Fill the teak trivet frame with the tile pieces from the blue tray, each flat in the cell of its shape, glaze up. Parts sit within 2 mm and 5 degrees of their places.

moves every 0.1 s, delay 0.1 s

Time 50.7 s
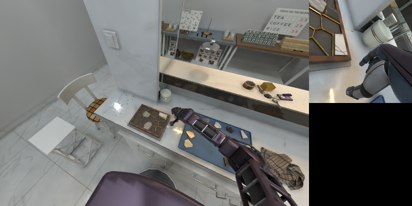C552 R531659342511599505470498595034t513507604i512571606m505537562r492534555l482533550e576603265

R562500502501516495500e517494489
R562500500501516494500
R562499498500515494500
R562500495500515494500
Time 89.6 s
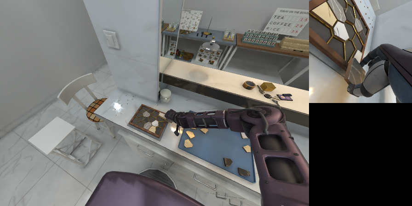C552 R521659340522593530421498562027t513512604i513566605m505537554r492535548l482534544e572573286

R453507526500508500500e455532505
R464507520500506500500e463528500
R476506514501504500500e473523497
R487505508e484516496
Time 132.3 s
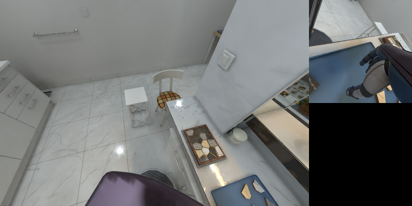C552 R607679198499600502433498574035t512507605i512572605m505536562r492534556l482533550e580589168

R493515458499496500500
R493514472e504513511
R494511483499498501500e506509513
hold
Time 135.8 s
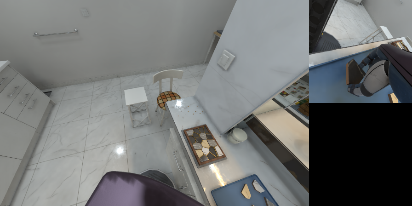C552 R604681185499600501429498570024t512513605i512563606m505536556r492533551l482533546e582586169

R489495559501504500500m500501499r499501499l500501499
R489498563501504500500
R489499564501503500500
R489499564500503500500
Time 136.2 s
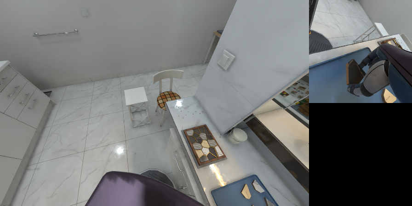C552 R600679207499600501432499574025t512513605i512563606m505537555r492534549l482534544e586582169

R489499563500504500500r500501499l500501500
R489499562501504500500
R488499562501504500500
R488499563501503500500
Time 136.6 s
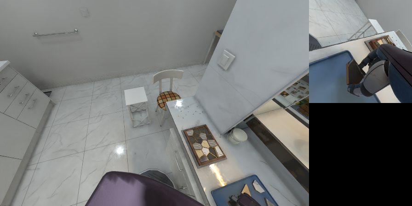C552 R595679236499600501437498577025t512513605i512563606m505537555r491535549l482535544e592585179

R489499563500504500500
R489499563500504500500
R488499563500504500500
R488499563501504500500
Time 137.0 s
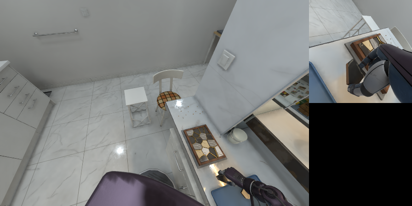C552 R591679261499600501441499581025t512513605i512563606m505537555r491535549l482535544e596593192

R488499563501504500500
R488499561500503500500
R488498561500504500500
R488498562501504500500
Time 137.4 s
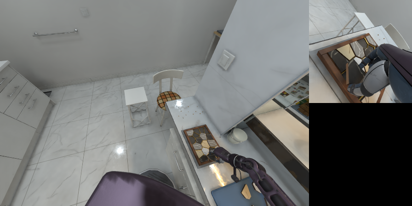C552 R587679284499600501444498583025t512513605i512563606m505537555r491535549l482535544e594603208

R488499562501504499500
R488501561500504499500
R489503560500504499500
R489506552
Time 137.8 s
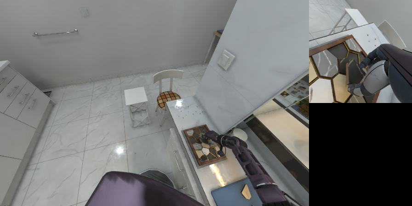C552 R582679309499600501449498586025t512513605i512563606m505537555r491535549l482535544e588610229

R491507542501502499500
R494507527501502499500
R496505517
R498502508
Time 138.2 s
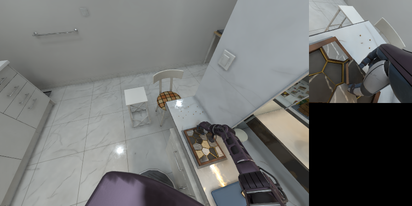C552 R579682328499600502452498588025t512513605i512563606m505537555r491535549l482535544e580612247

hold
hold
R499500499
hold
R498501499
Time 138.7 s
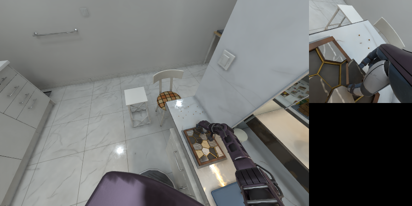C552 R579682329500600502452498588025t512513605i512563606m505537555r491535549l482535544e578611251

R496503499
R496505499
R497504499
R499502499
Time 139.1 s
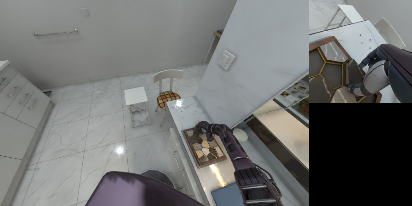C552 R578684329500600502452498588025t512513605i512563606m505537555r491535549l482535544e578612251

R499502500
Rt500504499i501496499
Rt500501500i500501500
Rt500498500i500502500
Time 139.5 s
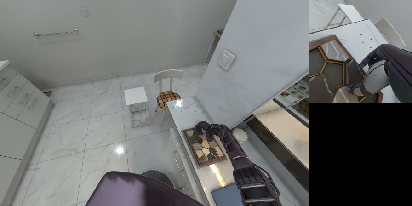C552 R578685329500600502452498588025t512512605i512563605m505537555r491535549l482535544e577612252

Rt500496500i500504500
Rt500494500i500507500m500500502r500500502l500500501
R499501499t500494500i500506500m500499504r500499504
Rt500494500i500503500m500500505r500500503l501498503
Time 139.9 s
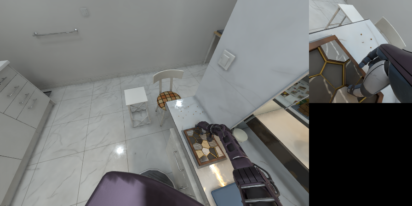C552 R578685329500600502452498588030t512510604i512567605m505537555r491535549l482535544e577612251

Rt501496500m500500505r500500503
Rt501496500m500500504r500500502l500500503
Rl500500503
R499497499r500500502
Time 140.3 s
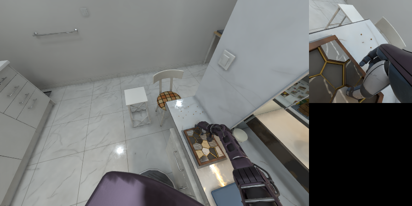C552 R578685329500600502452498588035t512506604i512570605m505537561r492535553l482533547e577612252

R499492499
R501488496500501501500t500505500i501496500r500499502
R505488487500502500500
R510489477500505500500i500497500
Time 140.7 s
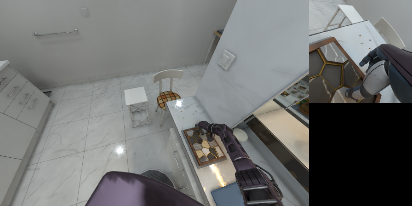C552 R578682328499600502453498588036t513505604i512570605m505537562r492534555l482533550e579612249

R514491467500507500500t500501500
R519494457500509501500t500505500i500495500r500500499
R523497448500511500500t500503500i500500499
R525499443500513500500t500505500i501496500
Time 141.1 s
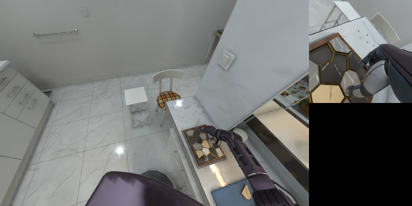C552 R584679316500600502461498592029t513510604i512566605m505537562r492533556l482533550e587611234

R526500442500513500500t499500500i500503500
R527500441500513501500
R526500442500513500500t500499500
R526500442500513500500r500500501
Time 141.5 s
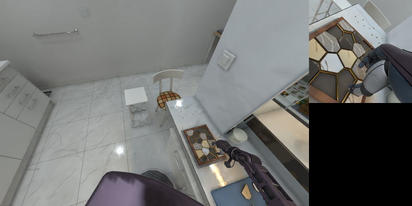C552 R595678292500600502479498598026t512513605i513566605m505537562r492533555l482533550e593605211

R526500442500512500500
R526500443500512500500
R526500443499513500500
R527500443499513500500
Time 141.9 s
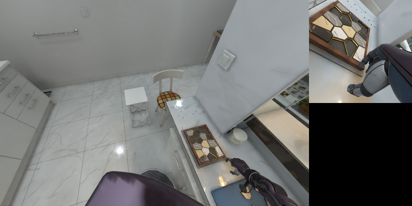C552 R606678268500600503496497600027t513512605i513567605m505537562r492533556l482533550e596594194

R527500443500513500500
R526503444500513500500
R526506442499513500500e467514466
R524510445499512500500e467520475
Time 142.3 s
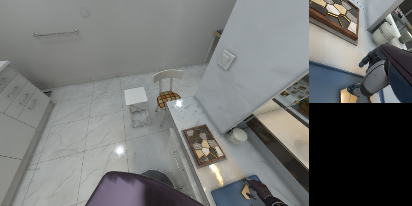C552 R618679245500600502515498599027t513512605i513567605m505537562r492533556l482533550e593588181

R520514453500510500500
R514515467500508500500
R509512480500505500500
R505508490
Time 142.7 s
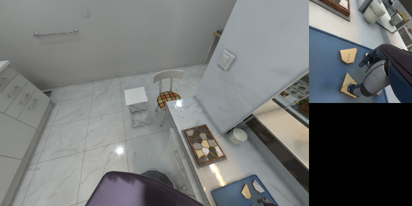C552 R626683227500600503528497596027t513512605i513567605m505537562r492533556l482533550e581596175

R501504497499501499500
hold
hold
hold
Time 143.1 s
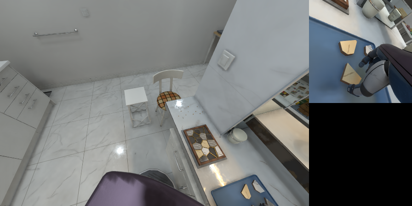C552 R628686222501600502532498595027t513512605i513567605m505537562r492533556l482533550e580598175

R499504501
R499509501
R499511502
R499510502t500505500i500495500
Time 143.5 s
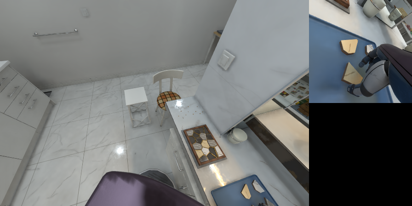C552 R628687222501600502532498595027t513512605i513567605m505537562r492533556l482533550e579600176

R499507501
R499503501t500505500i500495500
Rt500504500i500495500
Rt500504500i500495500
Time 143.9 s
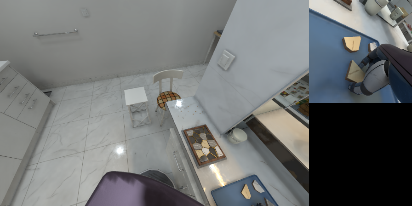C552 R628691223501600502532498595021t513516605i513562605m505537562r492533556l482533550e579603178

Rt500504500i500495500
Rt500501500i500498500
Rt500506499i501494499m500500499r500501498l500500499
Ri501493498m500500497r500500497l500500498
Rt500508498i501491498
Rm500500497r500500498l501500498
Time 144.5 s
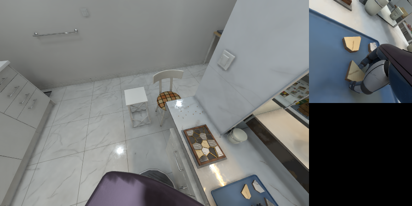C552 R628691223501600502532498595017t513519605i513560606m505537561r492534555l482533549e579603178

R500494501t501509498m500500497r500500498l501500498
R500488502r500500498
R499479510500503500500m500500497r500500498l500500498
R498474519500506500500r500500498
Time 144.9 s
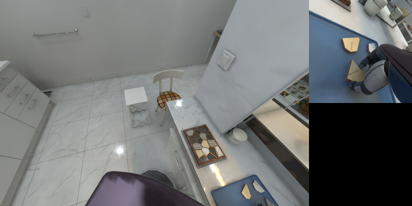C552 R628689223501600502531498595017t513519604i513559605m506537557r492534552l482533547e579600177

R497477528500508501500i501491498
R496485534500508501500
R495490537501508501500m500501499r500501499l500501499
R495494533501508500500
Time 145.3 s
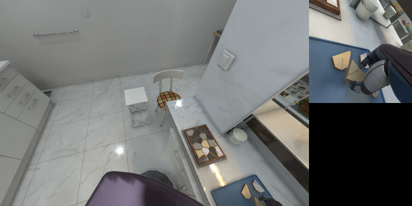C552 R627680233500600502541498591016t513519604i513559605m506537555r492533550l482533545e590587178

R496496527500509500500
R496498522499508500500
R494499522499507500500r500501499
R493500529500508500500
